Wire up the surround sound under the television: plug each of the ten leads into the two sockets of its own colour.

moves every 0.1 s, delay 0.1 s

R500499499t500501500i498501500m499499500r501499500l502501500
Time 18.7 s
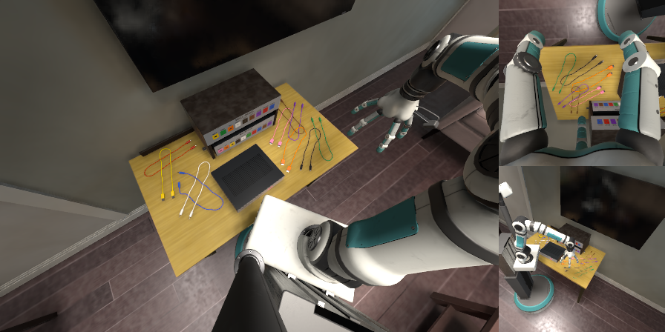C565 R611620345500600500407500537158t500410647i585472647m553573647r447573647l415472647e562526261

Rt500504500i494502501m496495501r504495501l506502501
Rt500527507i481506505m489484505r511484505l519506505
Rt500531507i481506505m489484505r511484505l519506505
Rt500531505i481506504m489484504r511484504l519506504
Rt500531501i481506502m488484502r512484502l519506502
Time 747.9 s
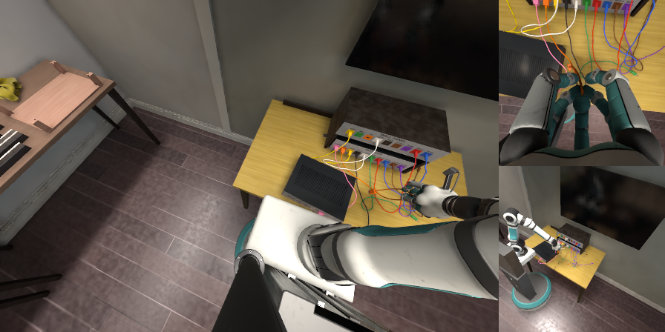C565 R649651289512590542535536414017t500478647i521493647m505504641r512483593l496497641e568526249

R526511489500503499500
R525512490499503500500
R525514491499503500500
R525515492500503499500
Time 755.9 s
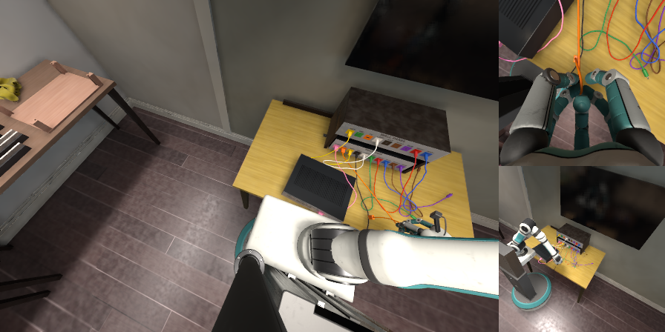C565 R653676263492590544571536439016t500478647i521493647m504503641r512483593l498493641e599538241

hold
R502502502500497500500
R505506507500494499500
R508509509500491499500
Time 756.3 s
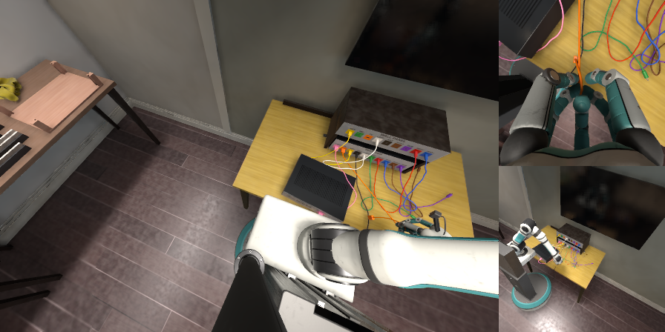C565 R654678265490590543574536443016t500478647i521493647m503504641r512483593l497494641e601539242

R509511510499490500500
R510511511499491500500
R511511510500491500500
R511510509500491500500
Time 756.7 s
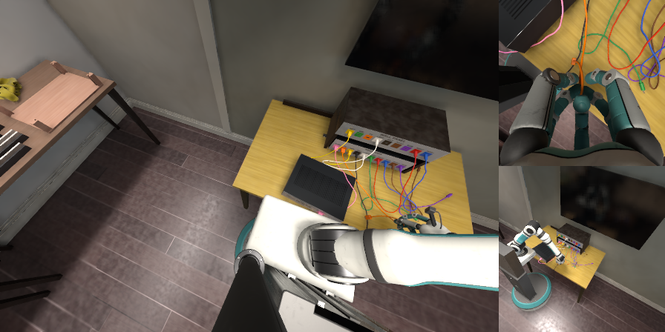C565 R658683269484590541581535454016t500478647i521493647m503504641r512483593l497495641e609544245

R511510508500491500500
R512510507500491500500
R514510507500492500500
R514509505500493499500
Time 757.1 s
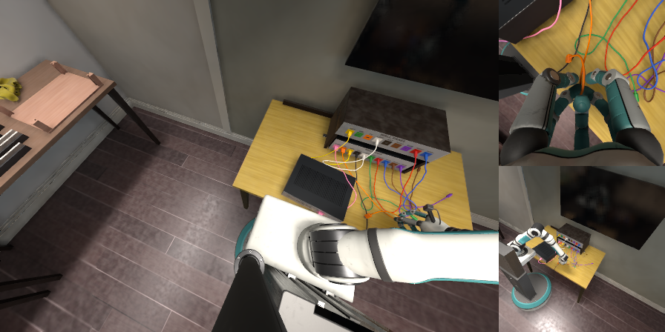C565 R664688272478590538587536465016t500478647i521493647m503504641r512483593l497495641e616551247

R514509504500493499500
R514510503500493500500
R513511502500493500500
R512512501500494500500
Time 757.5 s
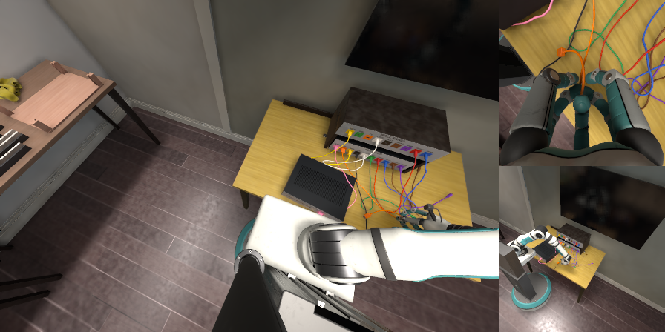C565 R670692274475590535590535474016t500478647i521493647m503504641r512483593l497495641e622557249

R511513500500495500500
R511514500500495499500
R510514500500495499500
R508514500500495499500
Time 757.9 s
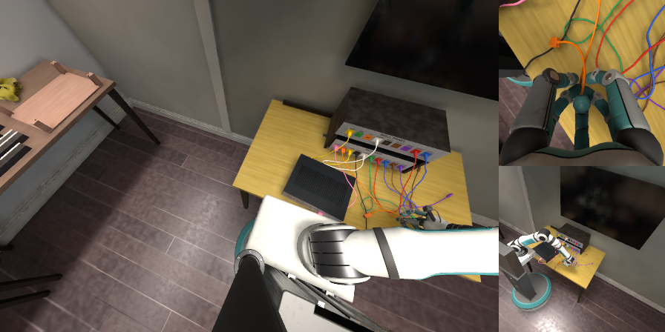C565 R675699274472590533592535482016t500478647i521493647m503504641r512483593l497495641e627565250

R507514500500496500500
R505512500500497500500
R504510499500498499500
R502505499500499499500
